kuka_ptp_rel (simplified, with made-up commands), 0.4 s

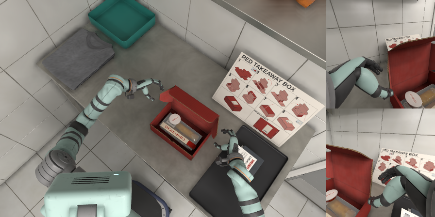R joints 43 69 -37 116 66 -41 81, 538 -167 197, 15 66 -73, 98 -1 20, 51, tips 12 8 104, 18 71 105, 3 71 105. L joints 33 32 1 108 81 -82 54, 553 174 198, 10 -67 -73, -98 8 -20, 51, tips 12 -8 105, 18 -71 105, 3 -71 105. Torso joints 239. Base. Camera 154 -128 1185, 33 22 -92, 57 -82 1

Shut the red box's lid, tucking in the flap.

R: PTP_REL {A1 11.33, A2 -0.41, A3 -7.60, A4 -13.19, A5 30.76, A6 -0.49, A7 -39.44}
R: GRIP(66.1)
R: SET_thumb({thumb_x -0.1, thumb_y -6.1, thumb_z 0.0})
R: SET_index({index_x 0.1, index_y 5.3, index_z 0.1})
R: SET_middle({middle_x 0.0, middle_y 5.1, middle_z 0.0})
L: PTP_REL {A1 9.68, A2 2.26, A3 -1.93, A4 -14.39, A5 12.90, A6 -5.59, A7 -19.14}
L: GRIP(65.5)
L: SET_thumb({thumb_x -0.1, thumb_y 5.1, thumb_z 0.0})
L: SET_index({index_x -0.3, index_y -5.1, index_z 0.0})
L: SET_middle({middle_x 0.0, middle_y -5.1, middle_z 0.0})
